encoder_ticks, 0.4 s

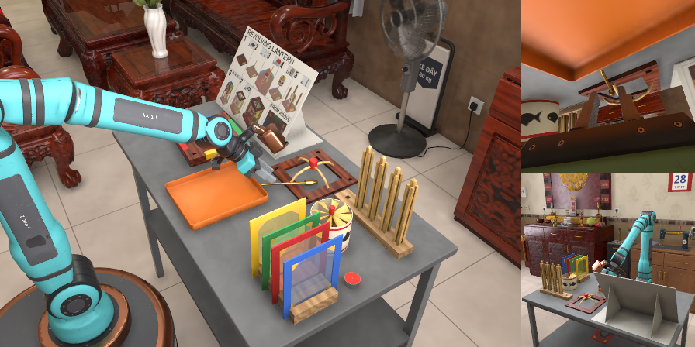R joints 21 -9 129 -35 22 47, 601 -259 57, 53 -44 -73, 63 77 -1, 32. Base. Camera -209 -936 918, 58 51 -63, 65 -76 -1
2286,1946,3512,1647,2303,2578,32,0,0,2048

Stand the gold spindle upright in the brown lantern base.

2288,1950,3516,1639,2296,2586,32,0,0,2048
